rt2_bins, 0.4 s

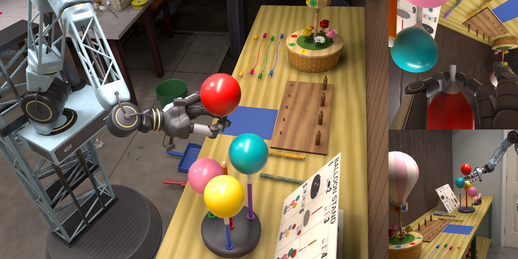R 731 138 1188, 57 75 -34, -80 60 0, 6, tips 0 -18 175, 30 98 175, 0 12 177, -30 98 175. Base. Camera 1225 -536 1890, -50 56 -66, 81 58 -12

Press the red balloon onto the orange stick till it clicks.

0 160 66 125 127 128 131 255 128 128 128 128 128 128 128 128 128 128 128 128 128 128 128
